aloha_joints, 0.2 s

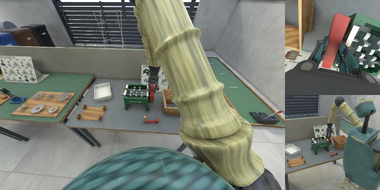R joints 134 -9 -19 109 38 -33 163, 699 -316 205, 0 1 -100, 39 92 1, 31. Torso joints 701. Base. Head -19 46. Camera 127 -27 790, 66 -23 -72, -32 -95 0
[2.343, -0.157, -0.324, 1.911, 0.663, -0.584, 2.843, 0.28, 0.701, 0.000, 0.000, 0.000, -0.331, 0.799]

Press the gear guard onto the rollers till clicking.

[2.343, -0.157, -0.325, 1.909, 0.662, -0.588, 2.843, 0.00, 0.701, 0.000, 0.000, 0.000, -0.330, 0.799]
